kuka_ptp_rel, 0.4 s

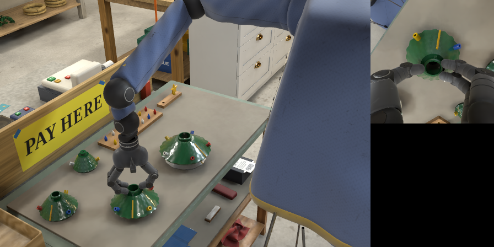R joints 86 15 -113 106 -68 -11 138, 624 47 87, 1 1 -100, 75 66 1, 33, tips 0 -28 159, 15 28 160, -15 27 160. Torso joints 859. Base. Camera -152 899 1070, 46 -70 -54, -85 -53 -3

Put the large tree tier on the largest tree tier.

PTP_REL {A1 4.71, A2 5.38, A3 -0.26, A4 6.05, A5 -0.31, A6 2.46, A7 -8.85}
GRIP(17.9)
SET_torso({t1 -7.9})
